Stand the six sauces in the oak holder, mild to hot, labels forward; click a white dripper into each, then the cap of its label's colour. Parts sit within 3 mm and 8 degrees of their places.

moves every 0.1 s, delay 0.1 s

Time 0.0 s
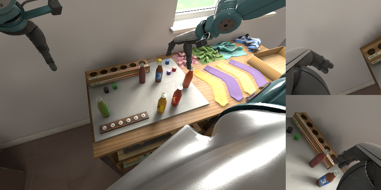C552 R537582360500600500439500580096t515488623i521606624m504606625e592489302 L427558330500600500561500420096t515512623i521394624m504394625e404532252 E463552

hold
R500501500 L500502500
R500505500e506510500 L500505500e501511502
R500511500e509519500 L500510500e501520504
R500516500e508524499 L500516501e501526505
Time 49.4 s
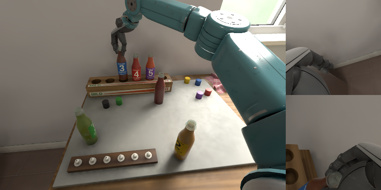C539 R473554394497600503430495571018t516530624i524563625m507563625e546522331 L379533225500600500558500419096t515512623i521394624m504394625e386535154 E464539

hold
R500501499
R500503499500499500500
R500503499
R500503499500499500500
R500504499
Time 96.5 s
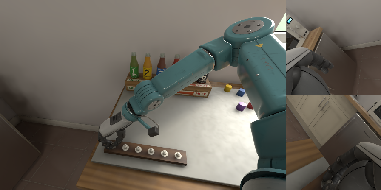C539 R474603307490599498402490481004t515538624i524555625m507557625e564526331 L378533225500600500558500419096t515512623i521394624m504394625e387535154 E464539

R500487502500501500500
R501479509500504500500
R503475519500508500500
R505471531500512500500e520492492
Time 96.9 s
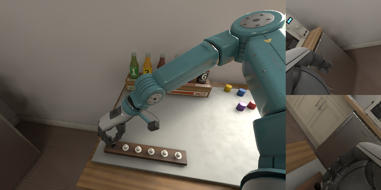C539 R474597310490599498402490485004t515538624i524555625m507557625e566523330 L378533225500600500558500419096t515512623i521394624m504394625e387535154 E464539

R506471540500515500500
R506471546500516500500
R507471547500517500500
R507473548500517500500
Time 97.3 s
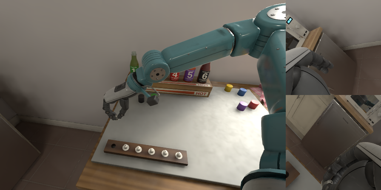C539 R477584326489599500401489506004t515538624i524555625m507557625e574519326 L379532225500600500558500419096t515512623i521394624m504394625e387535154 E464539

R507474548501518499500
R507475549501518499500
R507475548501518500500
R507475549500519500500
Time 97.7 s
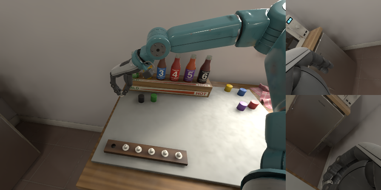C539 R480573347490599503406490531004t515538624i524555625m507557625e577516324 L379532225500600500558500419096t515512623i521394624m504394625e387535154 E464539

R507475549500519500500
R507475549501518500500
R507476549501518500500
R507476549501518500500
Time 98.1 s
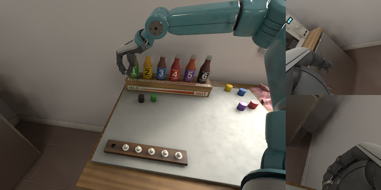C539 R483562367491599505417490555004t515538624i524555625m507557625e575512323 L379532225500600500558500419096t515512623i521394624m504394625e387535154 E464539

R507477549501518499500
R507478550500517499500
R507479550500516500500
R506482547501515500500
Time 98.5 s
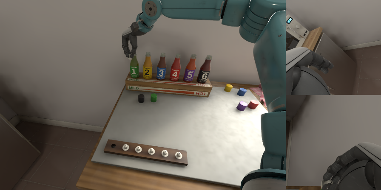C539 R486553388493600506434491574004t515538624i524555625m507557625e566509324 L379532225500600500558500419096t515512623i521394624m504394625e387535154 E464539

R506487542501513500500
R504496530501510500500i499496499m499495498
R502503518501507500500
R501503507
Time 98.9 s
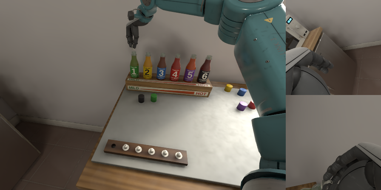C539 R488549403494600508447491584004t515538624i524556625m506557625e554510326 L379532225500600500558500419096t515512623i521394624m504394625e387535154 E464539

hold
R500500500
hold
hold
R500504498
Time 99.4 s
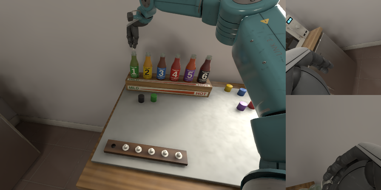C539 R488549404495599508449490585004t515538624i524556625m506557625e552511327 L379532225500600500558500419096t515512623i521394624m504394625e387535154 E464539

R500507497
R500508498
R500507499
R500507500
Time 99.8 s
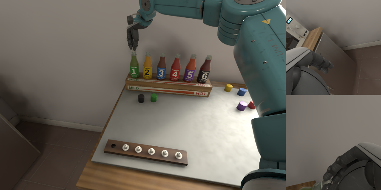C539 R488552403495599509449490585004t515538624i524556625m506557625e554511327 L379532225500600500558500419096t515512623i521394624m504394625e387535154 E464539

R500507500
hold
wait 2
R500505500
R500509500
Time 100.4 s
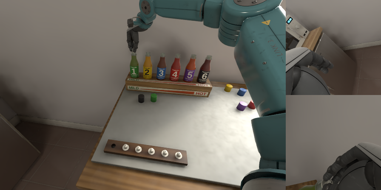C539 R488554403494599509449490585004t515538624i524555625m506557625e554511327 L379532225500600500558500419096t515512623i521394624m504394625e387535154 E464539

R500513500
R500517501
R500520501
R500521501
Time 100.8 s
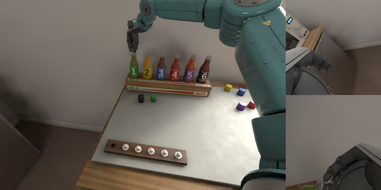C539 R488554404493599510449488585003t515538624i524555625m506557625e555512328 L378533225500600500558500419096t515512623i521394624m504394625e386535154 E464539

hold
R500520502
R500515501
R500509501
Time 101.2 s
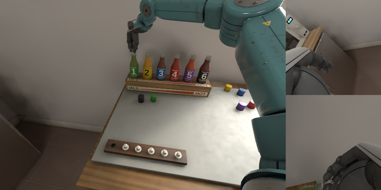C539 R488554404493599510449487585003t515538624i524555625m506558625e555512328 L378533225500600500558500419096t515512623i521394624m504394625e386535155 E464539

R500503501
R500498501
R500496501
R499495500
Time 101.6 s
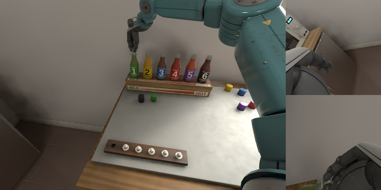C539 R488554403495600508449490585004t515538624i524555625m506558625e554511327 L379532225500600500558500419096t515512623i521394624m504394625e387535154 E464539

hold
hold
hold
hold
R500501500
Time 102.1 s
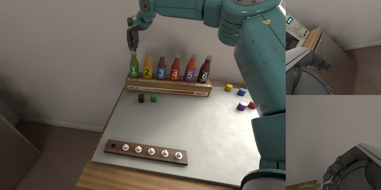C539 R488553403495599508449490585004t515538624i524555625m506558625e554511327 L379532225500600500558500419096t515512623i521394624m504394625e387535154 E464539

R500503500t501507498i499497499m500497499
Rt500502500i500499500m500499500
Rt500499500i500501500m500501500
Rt500499500i500501500m500501500
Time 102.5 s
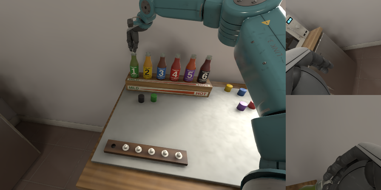C539 R488554403494599509449490585005t515537624i524556626m506558625e554511327 L379532225500600500558500419096t515512623i521394624m504394625e387535154 E464539

Rt500498500i500502500m500502500
Rt500498500i500503500m500503500
Rt500494500i500507500m500506500
Rt500494500m500504500
R500501500
hold
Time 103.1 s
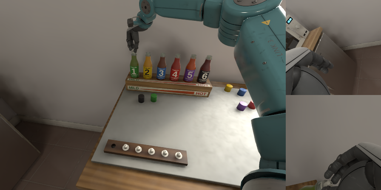C539 R488554403494599509449490585017t515531624i524562625m506564625e554511327 L379532225500600500558500419096t515512623i521394624m504394625e387535154 E464539

R500500500t501498500i500502500m500502500
R500493500i500502500
R500486499
R500483495500498500500t500499500
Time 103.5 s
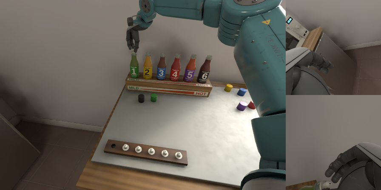C539 R488552403495599509449490585022t515528624i524565625m506566625e554511327 L379532225500600500558500419096t515512623i521394624m504394625e387535154 E464539

R500485488500494500500
R500494474500490500500
R499504460500486500500
R499513450500483500500
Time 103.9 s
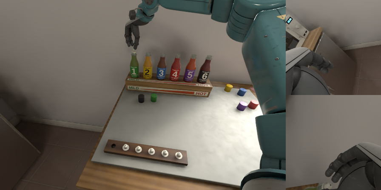C539 R488548396494599508440490579023t515528624i524566625m506566625e558508325 L379532225500600500558500419096t515512623i521394624m504394625e387535154 E464539

R498517446500481500500e538508495
R498519444499479500500
R498520444499479500500
R498521445499478500500
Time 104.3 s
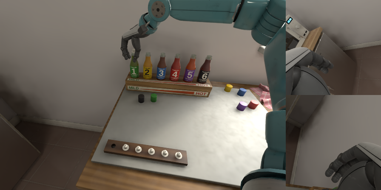C539 R487555373492599507420489560023t515528624i524566625m506566625e573511323 L379532225500600500558500419096t515512623i521394624m504394625e387535154 E464539

R498522445499478500500
R498523446499477500500
R498523446499477500500
R499524446499478500500
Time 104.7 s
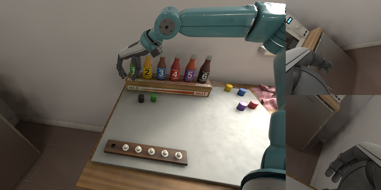C539 R486564350490599504406489532023t515528624i524566625m506566625e582516322 L379532225500600500558500419096t515512623i521394624m504394625e387535154 E464539

R498525446499478500500
R498526447499478499500
R498527448499478500500
R498529450499479500500
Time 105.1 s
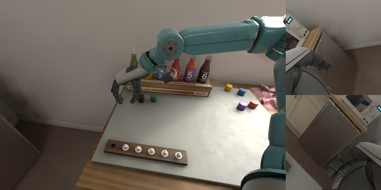C539 R486574328490600500400490501023t515528624i524566625m506566625e585520322 L379532225500600500558500419096t515512623i521394624m504394625e387535154 E464539

R498532452500480500500
R498536459500482500500e487512510
R499537467499485500500
R500530480499489500500
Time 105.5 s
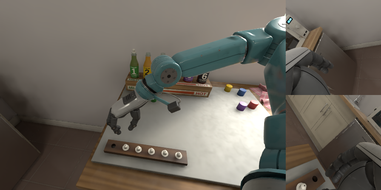C539 R485588309490600498404490473023t515528624i524566625m506566625e582524325 L378533225500600500558500419096t515512623i521394624m504394625e387535154 E464539

R500521491500493500500
R500511498500497500500
hold
hold
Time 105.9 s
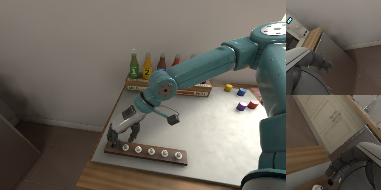C539 R485596305490599497407490465023t515528624i524566625m506566625e578527327 L378533225500600500558500419096t515512623i521394624m504394625e387535154 E464539

hold
R500507500
R501513500
R501516500
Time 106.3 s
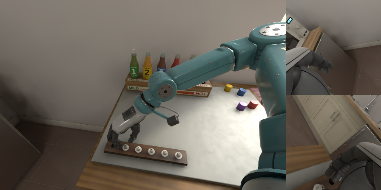C539 R485598305491599496407490465023t515528624i524566625m506566625e578527328 L378533225500600500558500419096t515512623i521394624m504394625e387535154 E464539

R500515500
R500510499
hold
hold
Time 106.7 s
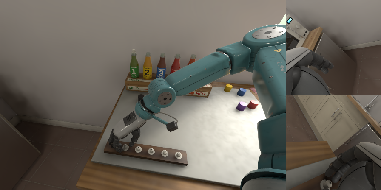C539 R485602305490599496407490465023t515528624i524566625m506566625e576529328 L378533225500600500558500419096t515512623i521394624m504394625e387535154 E464539

Rt500503500i500497500m500497500
Rt500505500i500495500m500495500
Ri500495500m500495500
Rt500505500i500494500m500495500
Rt500504500i500494500m500495500
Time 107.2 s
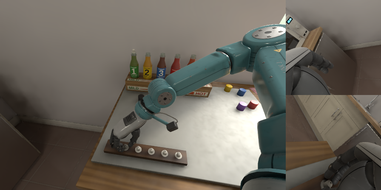C539 R485602305491599496407490465015t515531624i524561626m506561626e576529328 L378533225500600500558500419096t515512623i521394624m504394625e387535154 E464539

Rt500504500i500494500m500495500
Rt500505500i500494500m500495500
Rt500505500i500494500m500495500
Rt500501500
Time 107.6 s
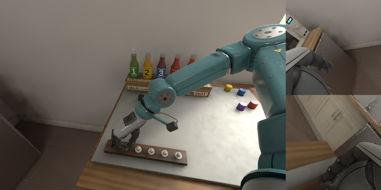C539 R485602305491599496407490465006t515534625i524555626m506556626e576529328 L378533225500600500558500419096t515512623i521394624m504394625e387535154 E464539

Rt501505498i499498498m500498498
Rt501509497i498497498m500497497
Rt501512496i498497498m500496497
Ri499496498
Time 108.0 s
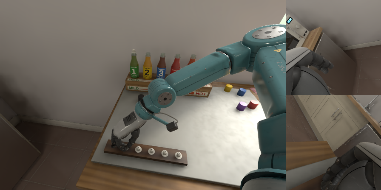C539 R485602305491599496407490465004t515535624i524554625m506555625e576529328 L378533225500600500558500419096t515512623i521394624m504394625e387535154 E464539

Ri499494498m500495498
hold
hold
R500494501
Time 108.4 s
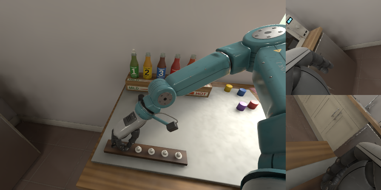C539 R485602305491599496407490465003t515536624i524553625m506555625e576529328 L378533225500600500558500419096t515512623i521394624m504394625e387535154 E464539

R500487502
R502479509500504501500
R504474518500508500500
R507471531500512500500
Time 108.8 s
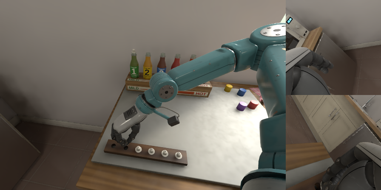C539 R486596308490599497406489469003t515536624i524553626m506555625e579528327 L378533225500600500558500419096t515512623i521394624m504394625e387535154 E464539

R509471541500515500500
R510471546500516500500
R511472547500517500500
R511473547500517500500
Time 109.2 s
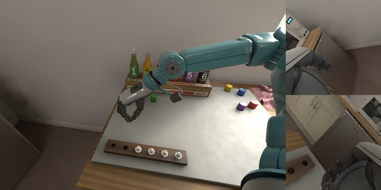C539 R489584325489599499401489489003t515536624i524553626m506555625e587526323 L378533225500600500558500419096t515512623i521394624m504394625e387535154 E464539

R511474547500518500500
R510475548500518499500e502498498
R510475548500518499500e499495499
R510475549501518500500e498493499
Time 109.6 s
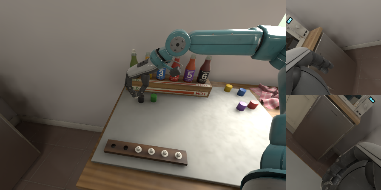C539 R493574342489599501401489512003t515536624i524553626m506555625e591526320 L378533225500600500558500419096t515512623i521394624m504394625e387535154 E464539

R511475548501519500500
R511476548500519500500
R511476549501518500500
R511476549501518499500
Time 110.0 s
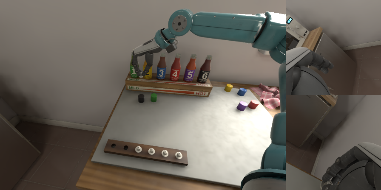C539 R498562365490599503409490541003t515536624i524553626m506555625e589521320 L379532225500600500558500419096t515512623i521394624m504394625e387535154 E464539

R510476549501518499500
R510477549501517500500
R510479549501516500500
R510483546500515500500
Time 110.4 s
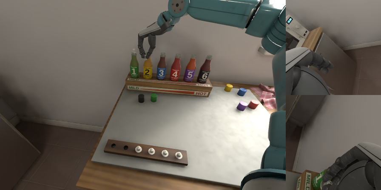C539 R502553383491599506420490560003t515536624i524553626m506555625e582516322 L379532225500600500558500419096t515512623i521394624m504394625e387535154 E464539

R509487541500513500500
R506496530501510500500
R503502518501507499500
R502504508
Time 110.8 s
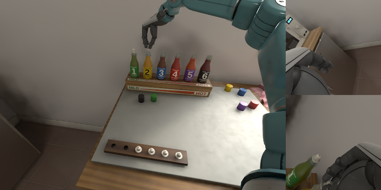C539 R506548401493599507434490574003t515536624i524553626m506555625e572513325 L379532225500600500558500419096t515512623i521394624m504394625e387535154 E464539

hold
R500501500501500500500
hold
hold
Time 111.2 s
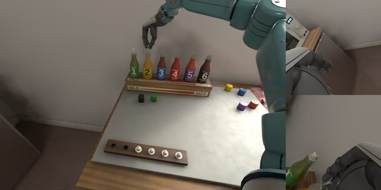C539 R506549402493599508435490575003t515536624i524553626m506555625e571513325 L379532225500600500558500419096t515512623i521394624m504394625e386535154 E464539

R499503498
R498506497
R498508498
R499508499
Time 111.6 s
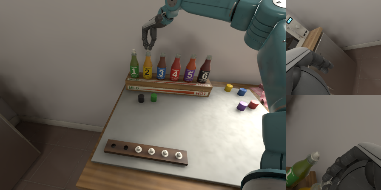C539 R506550401493599508435490575003t515536624i524553626m506555625e571513325 L379532225500600500558500419096t515512623i521394624m504394625e387535154 E464539

R500508500
R500507500
R500504500
hold
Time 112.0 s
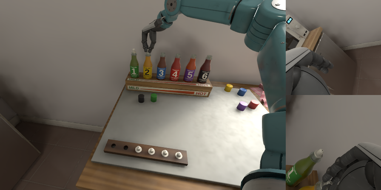C539 R506553401493599508435490575003t515536624i524553625m506555625e572514325 L379532225500600500558500419096t515512623i521394624m504394625e386535154 E464539

hold
R500504500
R500508500
R500512500499500500500
R500517500
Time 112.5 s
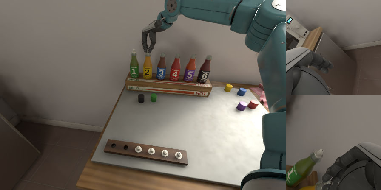C539 R506554401493599509435489575003t515536624i524553625m506555625e572515326 L379532225500600500558500419096t515512623i521394624m504394625e386535154 E464539

R501519500
R501520501
hold
hold
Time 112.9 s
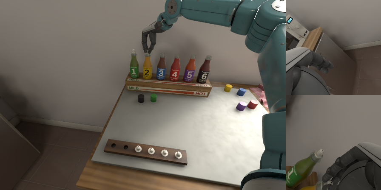C539 R505554402491599509435487575003t515536624i524553625m506555625e573515326 L378532225500600500558500419096t515512623i521394624m504394625e386535155 E464539

R500514500
R500509500
R500503501
R500497500
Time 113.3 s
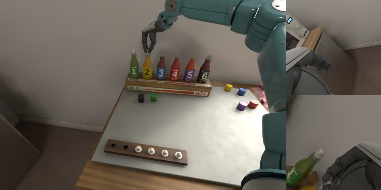C539 R506554401492599508435489575003t515536624i524553625m506555625e572515326 L379532225500600500558500419096t515512623i521394624m504394625e386535154 E464539

R500495500
R500494500
hold
hold
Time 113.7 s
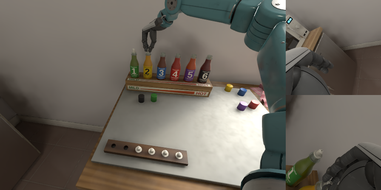C539 R506552401493600507435490575003t515536624i524553625m506555625e572514325 L379532225500600500558500419096t515512623i521394624m504394625e386535154 E464539

hold
R500502500500498500500
R500504500500496500500t501508498i499496499m500496498
R500503500t500503499i500499499m500499499
Rt500499500i500501500m500501500
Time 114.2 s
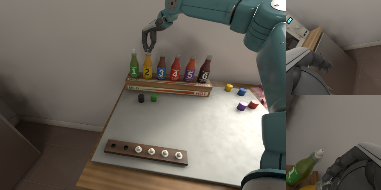C539 R506553401493600507433490574003t515536624i524553626m506555625e572515326 L379532225500600500558500419096t515512623i521394624m504394625e387535154 E464539

R500500500500499500500t500499500m500501500
Rt500498500i500502500m500502500
R500500500500500500500t500498500i500503500m500503500
Rt500494500i500508500m500507500
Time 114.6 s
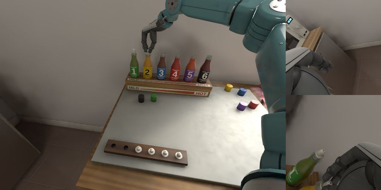C539 R506553401493599507432490572007t515534624i524555626m506557626e572515326 L379532225500600500558500419096t515512623i521394624m504394625e387535154 E464539

Ri499509500m500507500
Rt500497500m500505500
hold
R500500500t500499500i500503500m500502500
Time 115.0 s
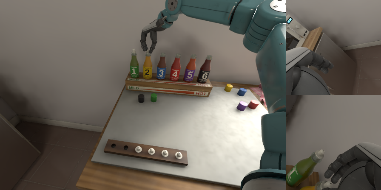C539 R506553401493599507432490573019t515529624i524562625m507564625e572515326 L379532225500600500558500419096t515512623i521394624m504394625e387535154 E464539

R500494500
R500487499m500501500
R500483495500498500500
R499485489500495500500
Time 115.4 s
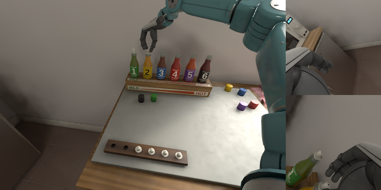C539 R506551401493599507432490573023t515528624i524566625m507566625e571514325 L379532225500600500558500419096t515512623i521394624m504394625e387535154 E464539

R498495476500490500500
R496507463500486500500
R496515453500484500500
R495520449500482500500
